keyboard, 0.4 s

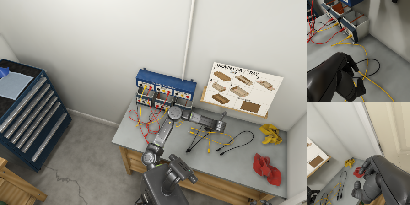R 519 1232 279, -10 42 90, 99 1 10, 9, tips 17 29 106, 18 64 108, 6 43 74, -10 40 66, -22 39 59. L 428 1474 851, 43 89 18, 76 -25 -60, 9, tips 17 -30 107, 18 -64 108, 7 -44 74, -10 -41 66, -21 -39 59. Base. Camera 1602, -1 81 59, 100 1 0

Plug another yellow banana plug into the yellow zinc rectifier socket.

L> a44 f29 s7 i1 e23 j6
